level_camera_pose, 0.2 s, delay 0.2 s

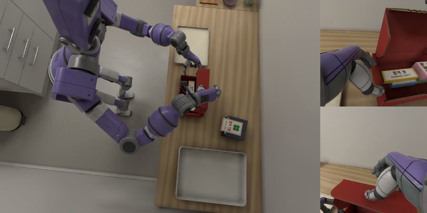R 237 810 265, 24 77 59, 97 -22 -11, 47, tips 16 16 124, 21 79 126, 4 78 125, -12 79 121. L 188 976 405, -5 79 -61, -100 -6 1, 61, tips 17 -8 124, 24 -84 126, 6 -84 125, -10 -40 66. Base. Camera 1058, 0 98 20, 100 0 0
R559703316524577559597478489047t500500500i500500500m500500500r500500500 L547744351495579439400494501061t500500500i500500500m500500500r500500500 B500500500

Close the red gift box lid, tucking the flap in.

R546713318523577560597479489048t498499500i500501500 L547745351495579439400494501059t496498500
